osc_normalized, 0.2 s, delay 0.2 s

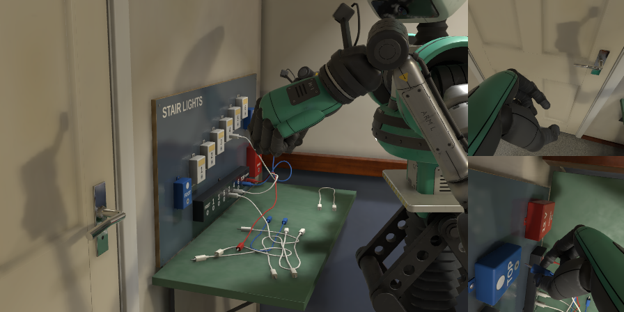R 361 -686 1056, 75 52 -40, -13 -48 -87, 1, tips 17 36 125, 16 60 125, 7 44 64, -10 43 57, -22 41 52. L 337 422 1219, 15 -56 -81, -96 -27 1, 14, tips 15 -26 124, 15 -67 125, 6 -43 74, -10 -41 66, -21 -39 60. Base. Camera 342 1215 1389, 7 -97 -23, -100 -7 1

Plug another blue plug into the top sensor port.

[0.014, -0.006, 0.014, 0.001, -0.007, 0.092, 0.99, 0.000, 0.000, 0.000, 0.000, 0.000, 0.000, 0.000, 0.000, 0.000, 0.000, 0.000, 0.000, 0.000, 0.000, 0.000, 0.000, 0.000, 0.000, 0.000, 0.000, 0.000, 0.70, 0.000, 0.000, 0.000, 0.000, 0.000, 0.000, 0.000, 0.000, 0.000, 0.000, 0.000, 0.000, 0.000, 0.000, 0.000, 0.000, 0.000, 0.000]
